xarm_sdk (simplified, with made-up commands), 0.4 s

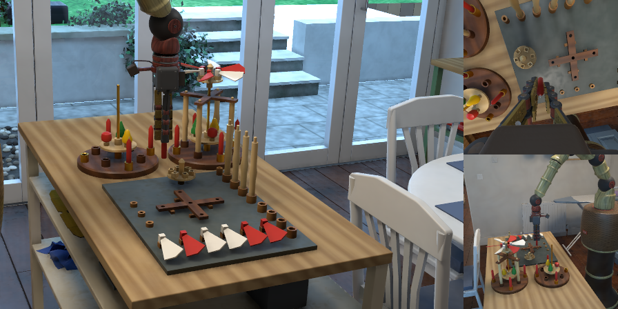R 628 -6 969, 0 -1 -100, -37 -93 1, 12. Base. Camera -308 -1543 1561, 56 75 -33, 81 -58 5
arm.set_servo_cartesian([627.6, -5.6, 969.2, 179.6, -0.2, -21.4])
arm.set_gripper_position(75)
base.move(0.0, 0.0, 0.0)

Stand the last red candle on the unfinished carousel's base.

arm.set_servo_cartesian([589.9, 116.1, 966.0, 180.0, -0.1, -10.4])
arm.set_gripper_position(50)
base.move(-0.1, 0.0, 0.0)
